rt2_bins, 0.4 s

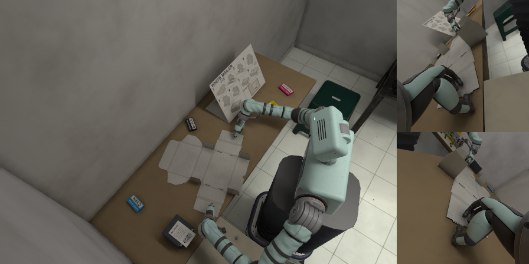R 447 -261 0, 3 12 -99, 29 95 13, 14, tips 14 21 90, 14 58 92, 5 36 62. L 434 251 -1, 4 -11 -99, -33 94 -12, 13, tips 14 -21 90, 14 -57 92, 5 -37 62. Base. Camera 260 633 1542, 24 -46 -86, -93 -36 -6

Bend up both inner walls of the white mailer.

0 128 134 142 156 119 127 213 128 128 128 128 128 128 128 128 128 129 122 142 99 119 129 212 128 128 128 128 128 128 128 128 128 128 128 128
